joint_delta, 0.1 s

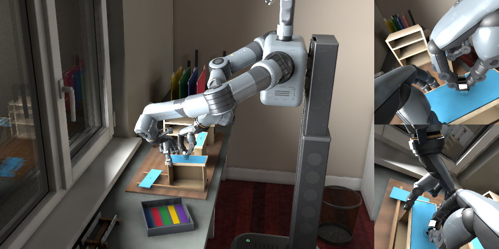R joints 79 -14 -93 73 50 -101 137, 408 240 166, 0 -1 -100, 87 -50 1, 6, tips 17 38 121, 24 58 125, 6 63 124, -14 43 57. L joints 53 67 -71 89 126 -69 -67, 468 239 130, -35 0 -94, 1 100 0, 71, tips 16 -3 124, 27 -90 125, 6 -90 125, -14 -43 57. Torso joints 718. Base. Camera 99 1905 967, 17 -91 -37, -98 -18 1

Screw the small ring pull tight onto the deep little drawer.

R501497503500500499500519t500487502i501514499m500511500r500499505 L499498500497499504500485t503460494i499522499m499520497r500500500 B500500500
